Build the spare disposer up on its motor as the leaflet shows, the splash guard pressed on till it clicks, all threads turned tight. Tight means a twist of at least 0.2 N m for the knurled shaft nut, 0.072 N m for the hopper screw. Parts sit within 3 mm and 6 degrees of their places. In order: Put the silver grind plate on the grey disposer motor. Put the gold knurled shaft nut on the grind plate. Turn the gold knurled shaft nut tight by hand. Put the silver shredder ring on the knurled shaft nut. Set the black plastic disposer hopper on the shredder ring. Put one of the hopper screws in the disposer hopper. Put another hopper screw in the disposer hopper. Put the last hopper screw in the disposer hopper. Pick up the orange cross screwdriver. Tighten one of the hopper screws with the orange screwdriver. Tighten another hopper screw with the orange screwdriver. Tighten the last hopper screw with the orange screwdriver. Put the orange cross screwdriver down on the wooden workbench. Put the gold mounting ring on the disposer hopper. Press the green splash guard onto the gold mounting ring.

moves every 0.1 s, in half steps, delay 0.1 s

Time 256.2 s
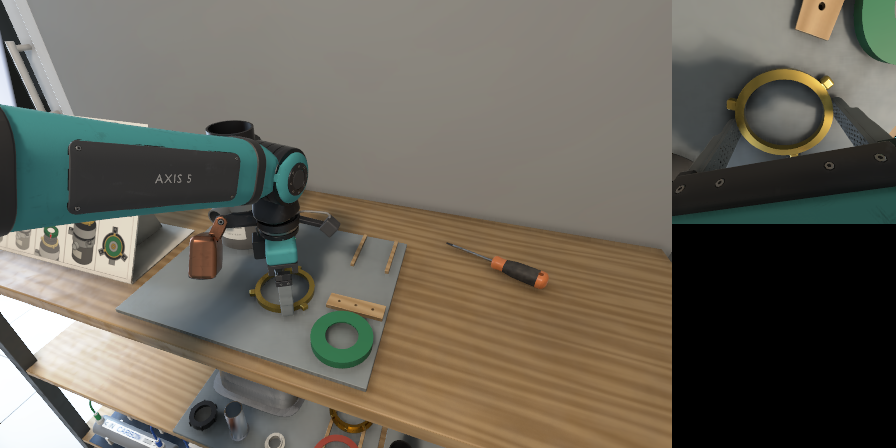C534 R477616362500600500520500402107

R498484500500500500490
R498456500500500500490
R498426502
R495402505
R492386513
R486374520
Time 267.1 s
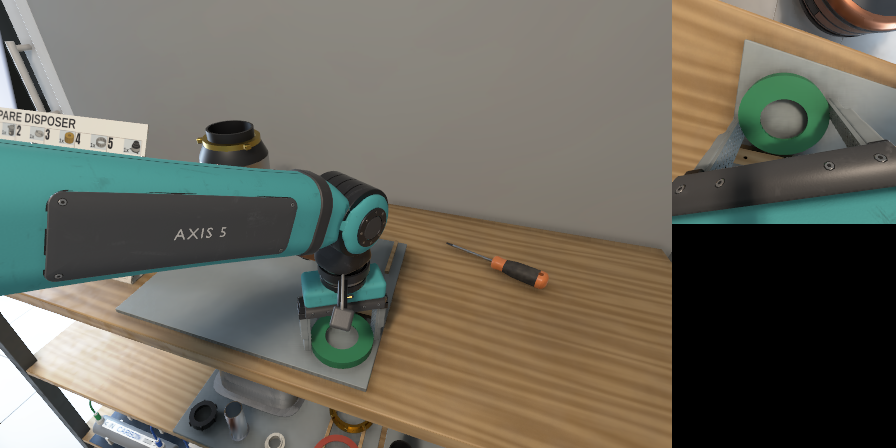C534 R503616335500600500402500480097

R487410514
R476402530
R463394546
R455390559
R450386564
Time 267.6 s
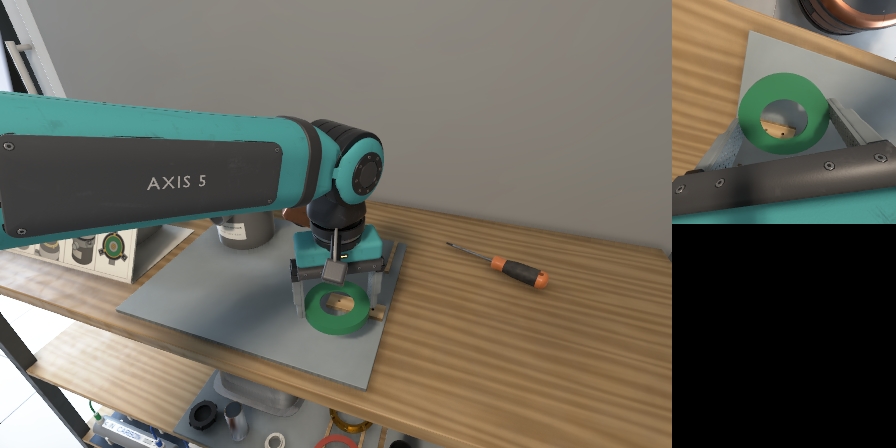C534 R500599339500600500402500480097

R447386566
R447386566
R447388566
R449388566
R449388566
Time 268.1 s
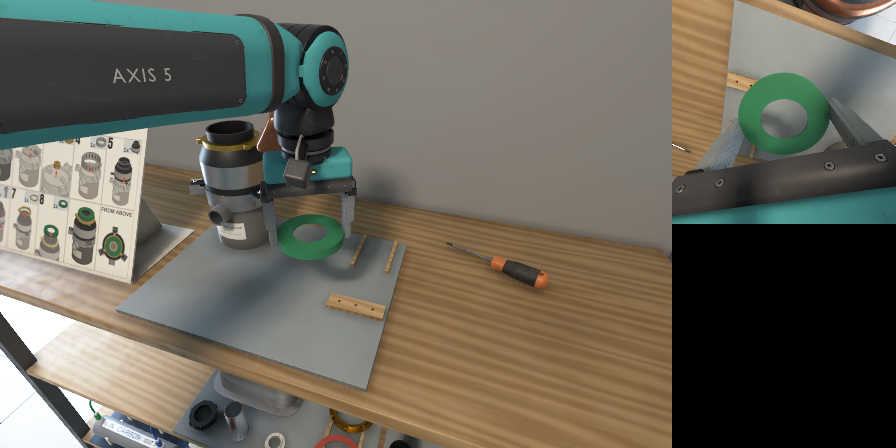C534 R490576353500600500402500480097

R449388566
R447394567
R442406571
R439426578
R433446585
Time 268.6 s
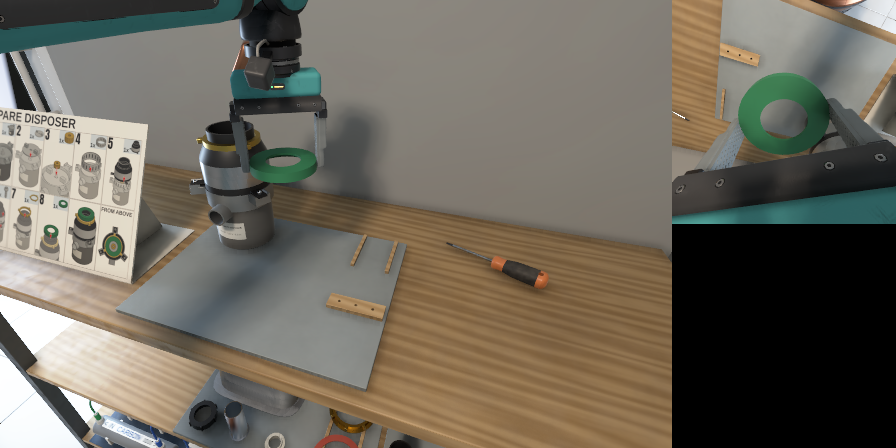C534 R479554367500600500402500480097

R428468594
R422488602
R418504605
R415512606
R415514608
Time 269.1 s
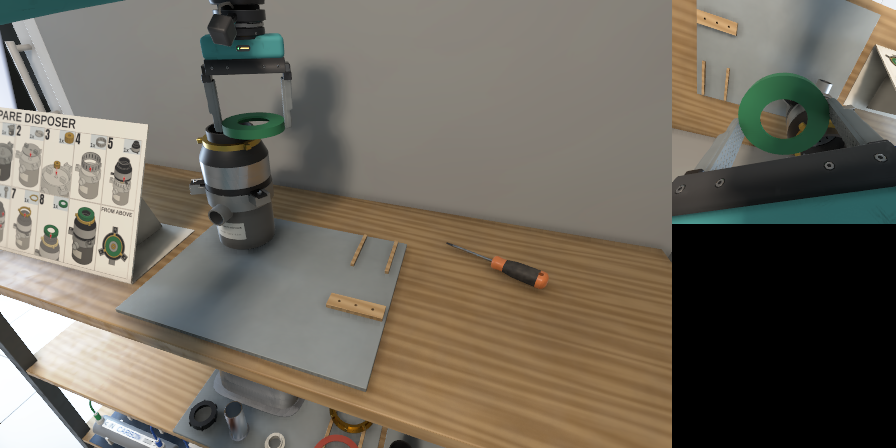C534 R465548386500600499402500480097

R417514609
R430510591
R455506557
hold
hold
